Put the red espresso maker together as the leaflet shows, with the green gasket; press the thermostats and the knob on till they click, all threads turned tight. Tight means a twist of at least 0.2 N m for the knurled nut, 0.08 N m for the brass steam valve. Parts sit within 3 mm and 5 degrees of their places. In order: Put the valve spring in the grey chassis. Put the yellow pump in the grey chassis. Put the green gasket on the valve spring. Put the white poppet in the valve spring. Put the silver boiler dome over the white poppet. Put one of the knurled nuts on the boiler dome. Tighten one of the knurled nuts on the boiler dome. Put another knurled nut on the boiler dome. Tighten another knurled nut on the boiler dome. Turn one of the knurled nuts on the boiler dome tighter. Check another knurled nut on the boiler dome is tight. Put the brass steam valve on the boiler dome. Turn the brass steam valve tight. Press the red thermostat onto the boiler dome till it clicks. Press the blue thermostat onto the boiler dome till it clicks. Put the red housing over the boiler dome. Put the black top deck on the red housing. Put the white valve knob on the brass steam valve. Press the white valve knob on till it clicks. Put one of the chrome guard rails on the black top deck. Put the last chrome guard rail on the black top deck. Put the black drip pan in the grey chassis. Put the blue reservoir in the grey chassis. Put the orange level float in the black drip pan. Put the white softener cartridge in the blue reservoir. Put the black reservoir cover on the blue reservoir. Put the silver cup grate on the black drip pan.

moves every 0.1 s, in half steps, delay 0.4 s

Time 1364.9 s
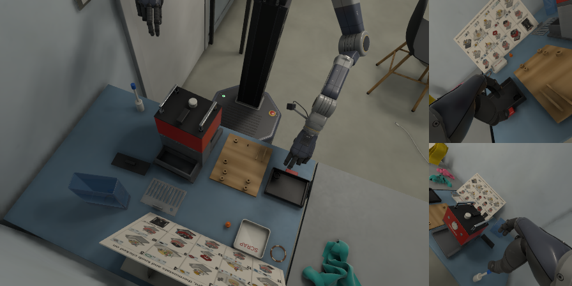C561 R461661451499597474494474404071t515504624i524589625m507589625r490540566l479539559e461678537 L587745363493599485541516590033t515477625i523429625m506429625r490460566l478461559e641685460

hold
hold
hold
hold
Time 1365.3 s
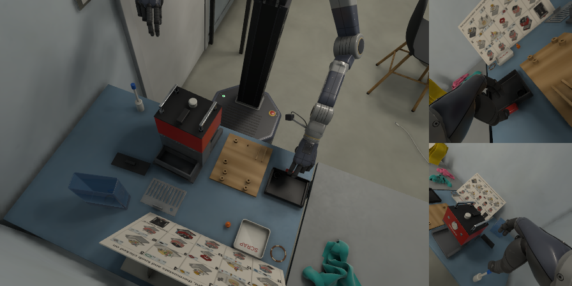C561 R461661451499597474494474404071t515504624i524589625m507589625r490540566l479539559e461678537 L588750361494598484537517591033t515477625i523429625m506429625r490460566l478461559e638686460

hold
hold
L499498503
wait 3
L504510502
L508520502501502502500
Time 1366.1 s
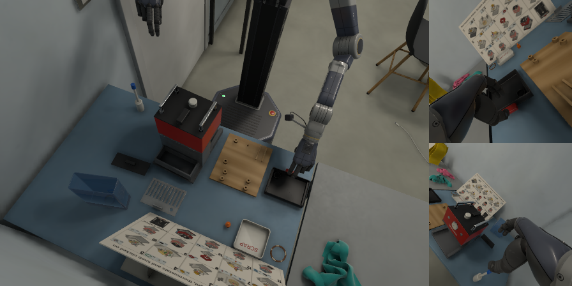C561 R461661451499597474494474404071t515504624i524589625m507589625r490540566l479539559e461678537 L588750361494598484537518591033t515477625i523429625m506429625r490460566l478461559e638686460

L506530503
L505534502
L504528502
L503520501
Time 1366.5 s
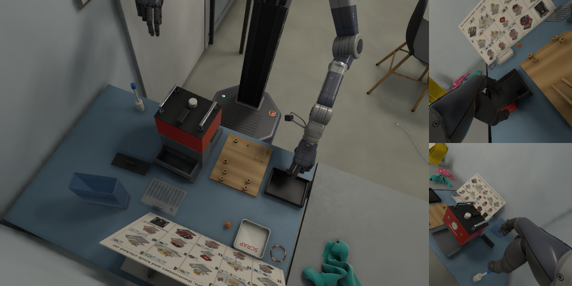C561 R461661451499597474494474404071t515504624i524589625m507589625r490540566l479539559e461678537 L588752361493598484537517591033t515477625i523429625m506429625r490460566l478461559e638686460

hold
hold
L501498502
hold
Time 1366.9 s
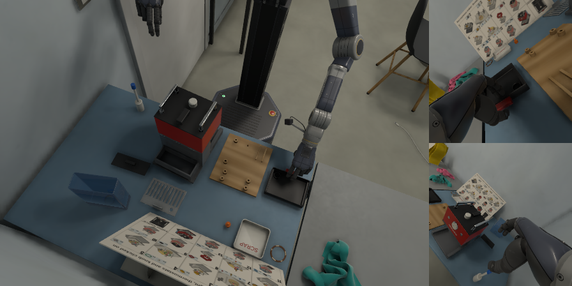C561 R461661451499597474494474404071t515504624i524589625m507589625r490540566l479539559e461678537 L589759361493598484538517591033t515477625i523429625m506429625r490460566l478461559e637686458

hold
Lt500494500i500503500m500504500
Li500504500m500505500
Lt500494500i500504500
Lt500495500i500504500m500505500
Lt500495500i500504500m500505500
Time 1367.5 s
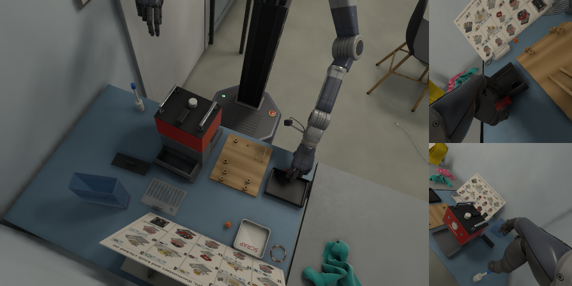C561 R461661451499597474494474404071t515504624i524589625m507589625r490540566l479539559e461678537 L589759361493598484538517591029t515474625i523431625m506431625r490460566l478461559e637686458

Lt500498500i500504500m500505500
Lt500500499i500504500m500500499
Lt500494499i500501500m500502499
Lt501485496i499504499m500506498r500500498l501500498
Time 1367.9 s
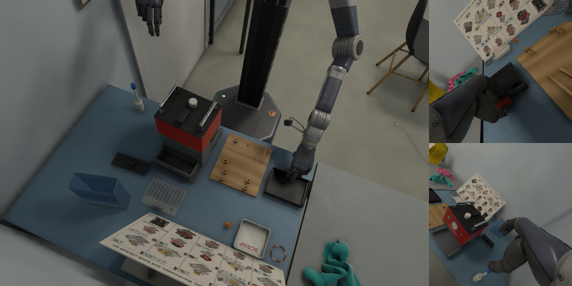C561 R461661451499597474494474404071t515504624i524589625m507589625r490540566l479539559e461678537 L589759361493598484538517591019t515470625i523436625m506436626r490460566l478461559e637686458

Lt502477492i499508497m499510496r500500497
Lt503476491i499511496m499512495l501500497
Lr500500497
Li498511496r500500497l501500497
hold
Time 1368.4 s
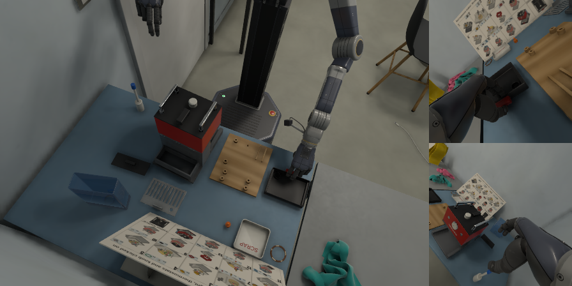C561 R461661451499597474494474404071t515504624i524589625m507589625r490540566l479539559e461678537 L589759361493599484538517591016t515468624i523437626m507436625r490460564l479461558e637686458

Lr500500497l500500498
Ll500500498
Le491506505
Lt502478492r500499498l500499498e480516514
Le474518515
Le474518515
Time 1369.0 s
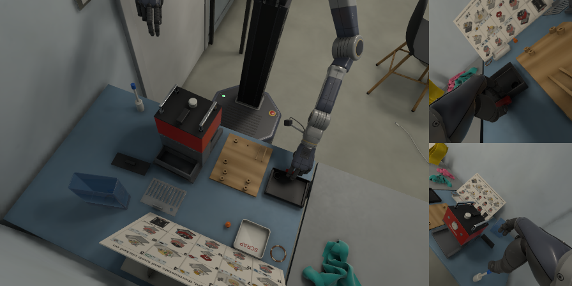C561 R461661451499597474494474404071t515504624i524589625m507589625r490540566l479539559e461678537 L589759361493599484538517591015t515467624i523437625m506437625r490460560l479461554e637686458

Lr500499498l500499499e471516514
Le470514512
Le474512510
Lr499498499l500499500
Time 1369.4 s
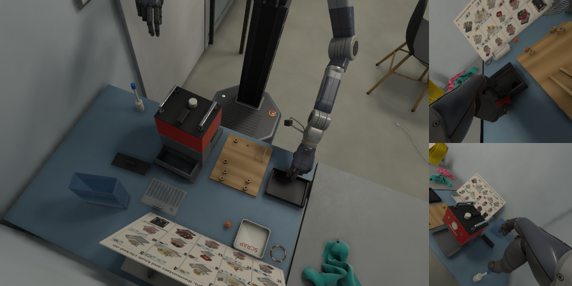C561 R461661451499597474494474404071t515504624i524589625m507589625r490540566l479539559e461678537 L589759361493599484538517591015t515467624i523437625m506437625r490459558l479460552e632689461

hold
hold
L498476505
L494454510
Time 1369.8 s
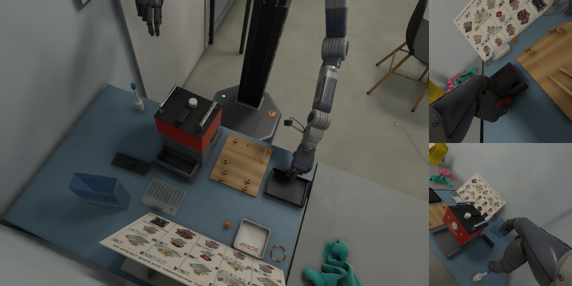C561 R461661451499597474494474404071t515504624i524589625m507589625r490540566l479539559e461678537 L589759361493599484538517591015t515467624i523437625m506437625r490458556l478459551e627692464

L479446524500502500500
L464446539
L453458552500502500500
L449474559
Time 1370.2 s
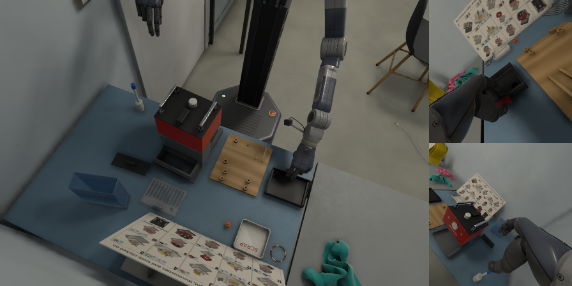C561 R461661450499597474494474404071t515504624i524589625m507589625r490540566l479539559e461678537 L589756362493599484538517591015t515467624i523437625m506437625r489457556l478458551e627693466

L443484562498504501500
L442486560
L442488560500504500500
L443488562500504500500
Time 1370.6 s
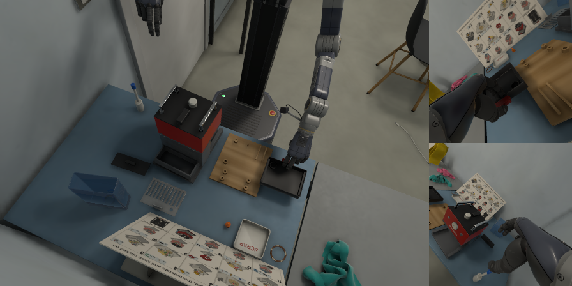C561 R461661451499597474494474404071t515504624i524589625m507589625r490540566l479539559e461678537 L580746371493599485539517591015t515467624i523437625m506437625r489457556l478458551e621697476

L445488561500504500500
L445488561500504500500
L443488562
L445490561500504500500
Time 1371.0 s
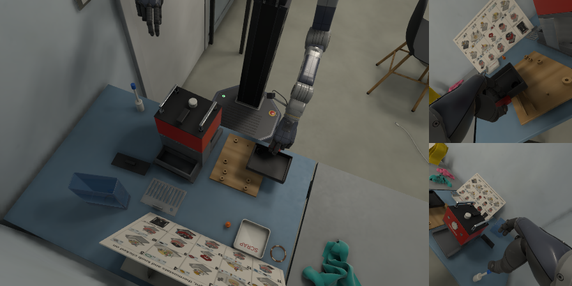C561 R461661451499597474494474404071t515504624i524589625m507589625r490540566l479539559e461678537 L566743386493599484542517589015t515467624i523437625m506437625r489457556l478458551e615699487

L449502556
L456514548
L475520528499502503500
L494520510
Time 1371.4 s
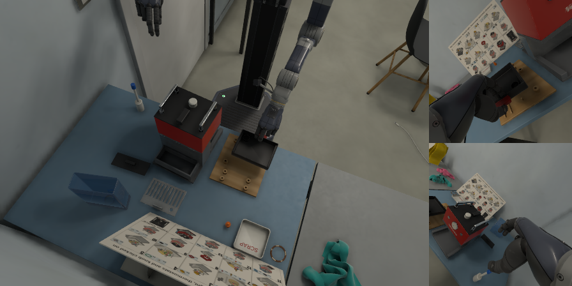C561 R461661451499597474494474404071t515504624i524589625m507589625r490540566l479539559e461678537 L554741398493599485544517588015t515467624i523437625m506437625r489457556l478458551e611699496

L504512502
L503502501
hold
hold
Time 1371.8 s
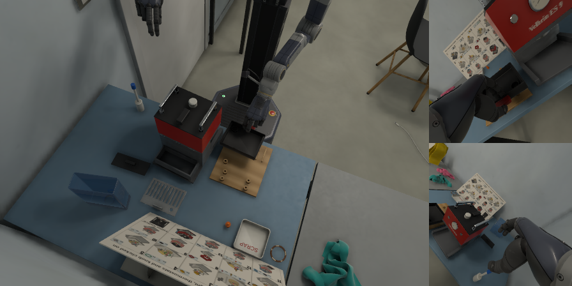C561 R461661451499597474494474404071t515504624i524589625m507589625r490540566l479539559e461678537 L546745406492599485545517588015t515467624i523437625m506437625r489457556l478458551e610699499

hold
hold
hold
L504498500
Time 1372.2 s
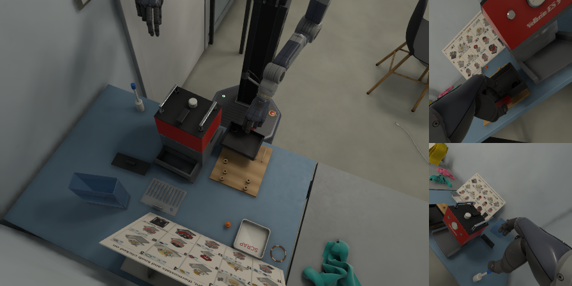C561 R461661451499597474494474404071t515504624i524589625m507589625r490540566l479539559e461678537 L546746406492599485545517588015t515467624i523437625m506437625r489457556l478458551e610698499

hold
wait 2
L484498509t501479492i499512496m500512495
L468498516
L455498521497500499500
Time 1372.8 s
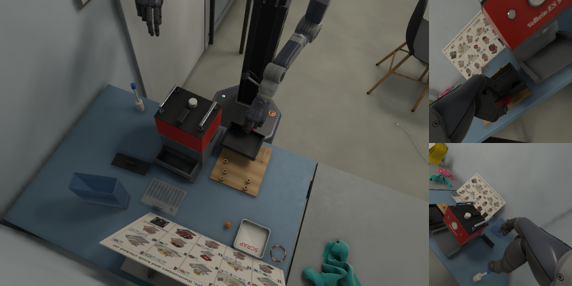C561 R461661451499597474494474404071t515504624i524589625m507589625r490540566l479539559e461678537 L547746406492599485545517588015t515467624i523437625m506437625r489457556l478458551e610698499

L445498524
L441498526
L441498526498502501500e514496423
L442500528
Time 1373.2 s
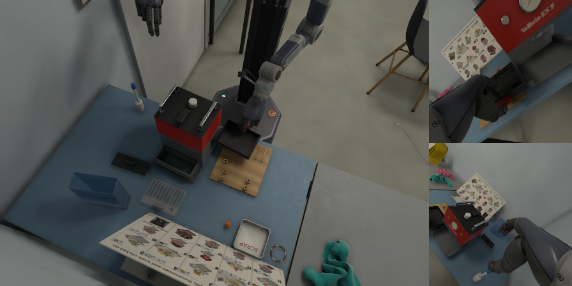C561 R461661451499597474494474404071t515504624i524589625m507589625r490540566l479539559e461678537 L538746410492598484545518587015t514467624i524437625m507437625r489457556l478458551e612699495

L442500528498500501500
L440496527
L441496526
L442498528498500501500
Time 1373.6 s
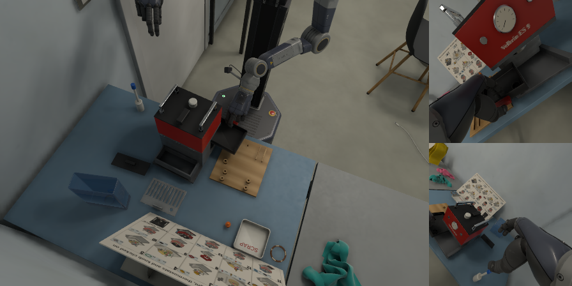C561 R461661451499597474494474404071t515504624i524589625m507589625r490540566l479539559e461678537 L527746415492598484546518587015t514467624i524437625m507436625r489457556l478458551e615698480

L441498526
L441498522t503478492m498513494
L445500517498502501500
L463504500
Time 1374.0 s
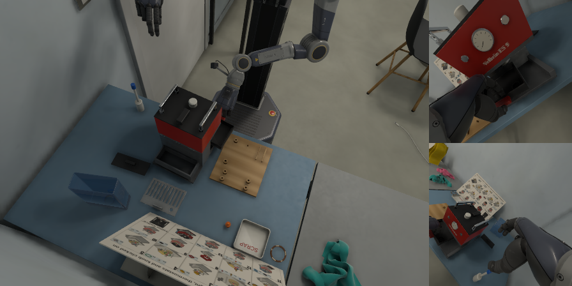C561 R461661451499597474494474404071t515504624i524589625m507589625r490540566l479539559e461678537 L511746421492598482546519587015t514467624i524437625m507436625r489457556l478458551e607695466

L482508485
L495504487
hold
hold
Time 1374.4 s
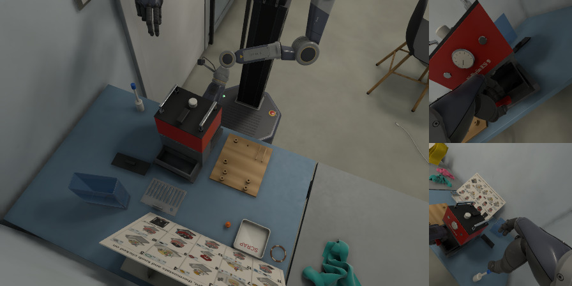C561 R460661451499597474494474404071t515504624i524589625m507589625r490540566l479539559e461678537 L501747423492598482546520586015t514467624i524437625m506437625r489457556l478458551e596691459

hold
L502498499
hold
hold
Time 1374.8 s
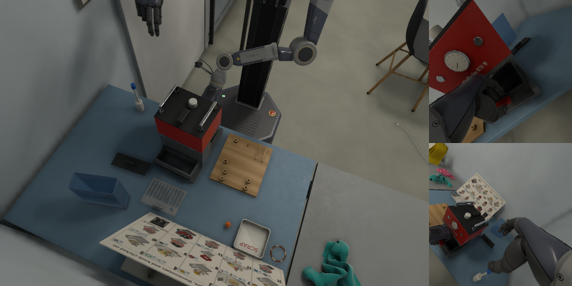C561 R461661451499597474494474404071t515504624i524589625m507589625r490540566l479539559e461678537 L500748421492598482546520586015t515467624i524437625m506437625r489457556l478458551e595690458

hold
L502500499501500502500
L502502499502498503500
L503506498
L503508498
L503508501
L503508501
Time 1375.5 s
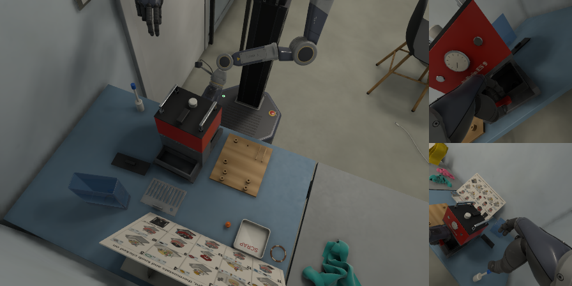C561 R461661451499597474494474404071t515504624i524589625m507589625r490540566l479539559e461678537 L500748421491598482546520587015t515467624i524437625m506437625r489457556l478458551e595691458

L502508499
L503506501
L503506501
L503510501
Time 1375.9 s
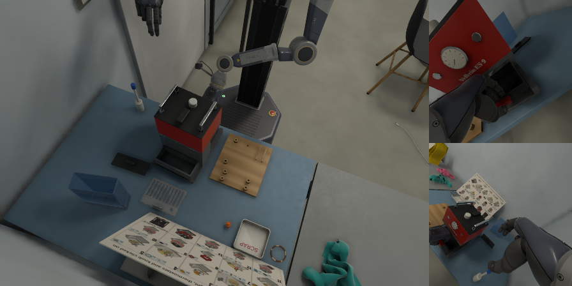C561 R461661451499597474494474404071t515504624i524589625m507589625r490540566l479539559e461678537 L500751421491598483545520587015t515468624i523437625m505437625r489457556l478458551e595691459

L503510501
L503508501
L503506501
L503506501
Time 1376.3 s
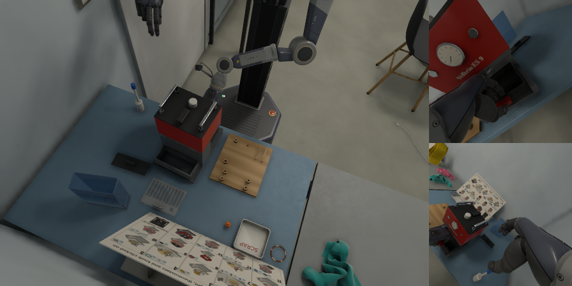C561 R461661451499597474494474404071t515504624i524589625m507589625r490540566l479539559e461678537 L500753421491598483545520587015t515468624i523438625m505438625r489457556l478458551e594691459

L503504501e495494491
L503504501e495494491
Le498498497
hold
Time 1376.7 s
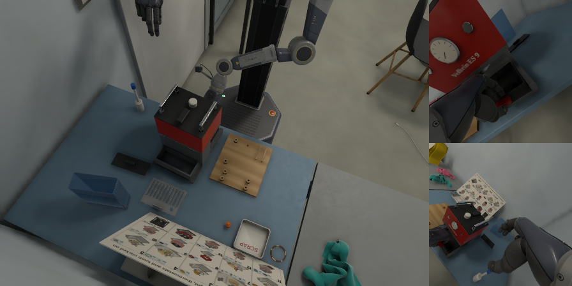C561 R461661451499597474494474404071t515504624i524589625m507589625r490540566l479539559e461678537 L500755421491598483545520587015t515468624i523438625m505438625r489457556l478458551e594691459

hold
hold
hold
Lt501488497i499506498m500506498
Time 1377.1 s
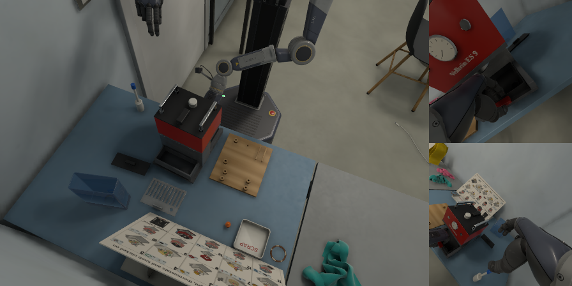C561 R461661451499597474494474404071t515504624i524589625m507589625r490540566l479539559e461678537 L500756421491598483545520587015t515468624i523438625m505438625r489457556l478458551e594690458

Lt499500500i500501500m500501500
Lt500501500i500498500m500499500
Lt500502500i500497500m500497500
Lt500503500i500496500m500496500
Lt500506500i500495500m500495500r500501502l500501501
Li500497500m500497500r501503503l500500503
Lt501503500i500499500r500501505l500501504
